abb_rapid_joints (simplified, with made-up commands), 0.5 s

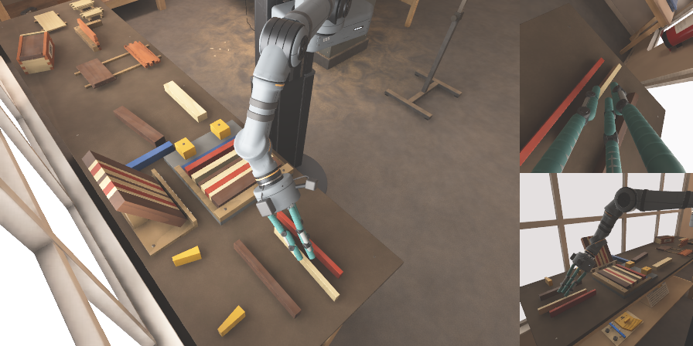R joints 29 29 77 73 -84 -48 146, 642 -417 68, 72 8 -69, 69 7 72, 26. Torso joints 929. Base. Camera 916 -710 863, -54 32 -78, 51 86 0
MoveAbsJ [28.7,29.1,77.2,73.1,-83.9,-47.7,146.3], v10, fine, tool0;
g_MoveTo 25.6;
Set_torso [929.4];
Set_base [0.0,0.0,0.0];

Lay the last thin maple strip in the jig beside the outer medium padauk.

MoveAbsJ [29.4,28.0,81.3,69.8,-82.6,-47.4,144.9], v50, fine, tool0;
Set_base [0.0,0.1,0.0];
